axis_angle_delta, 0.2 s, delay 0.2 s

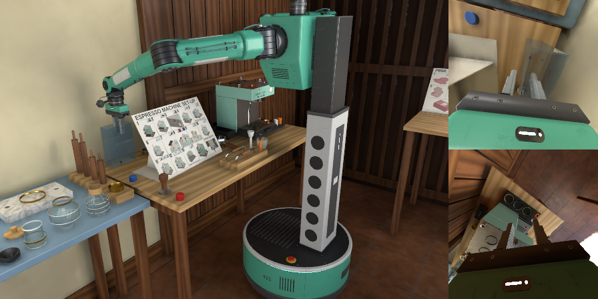R 455 -358 405, 0 0 -100, -70 -71 0, 40. L 583 617 168, 1 0 -100, 100 3 1, 29. Base. Camera -736 1467 628, 60 -72 -35, -77 -64 -2

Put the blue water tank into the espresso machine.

right position: 0.0 0.0 0.0; rotation: 0.68 0.73 -0.04 0.1
left position: 0.0 0.0 -0.5
base: 0.0 0.0 0.0
